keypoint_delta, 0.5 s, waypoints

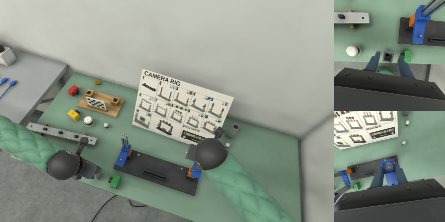R 174 720 282, 10 94 33, 95 0 -30, 31. L -230 855 286, 16 94 30, 90 -1 -44, 50. Base. Camera 978, 6 83 55, 100 -8 0

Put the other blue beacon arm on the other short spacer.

R500513500511500495490500503 L500500500 B500500500
